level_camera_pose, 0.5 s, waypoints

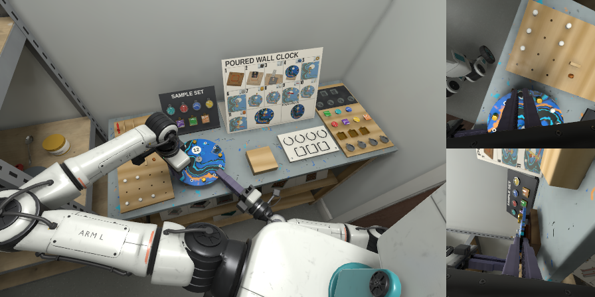R 16 702 328, -72 0 69, 0 100 0, 6. L -132 666 308, 0 100 0, -73 0 69, 11. Base. Camera 744, 3 85 53, 100 -4 0
R504675332428500569500600500006 L467667327500600500427500569011 B500500500

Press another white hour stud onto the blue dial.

R504675332428500569500600500000 L470667330500600500427500569000
